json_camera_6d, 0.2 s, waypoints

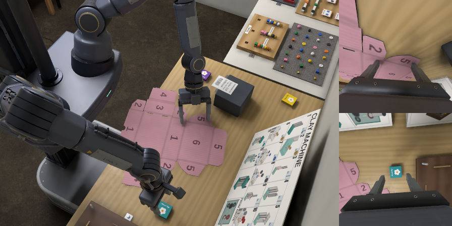R -23 271 1060, 16 62 77, -46 74 -50, 60. L 97 22 1313, 6 90 42, 99 -9 6, 90. Base. Camera 1896, 0 -56 -83
{"right": {"position": [-0.023, 0.271, 1.060], "rotation": [0.875, 0.276, -0.397, -0.458, 0.737, -0.497], "gripper": 0.060}, "left": {"position": [0.097, 0.022, 1.313], "rotation": [-0.096, -0.417, 0.904, 0.994, -0.092, 0.064], "gripper": 0.090}, "base": [0.000, 0.000, 0.000]}

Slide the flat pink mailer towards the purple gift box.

{"right": {"position": [-0.022, 0.271, 1.059], "rotation": [0.876, 0.280, -0.393, -0.459, 0.734, -0.500], "gripper": 0.060}, "left": {"position": [0.095, 0.024, 1.319], "rotation": [-0.092, -0.433, 0.897, 0.994, -0.087, 0.060], "gripper": 0.090}, "base": [0.000, 0.000, 0.000]}
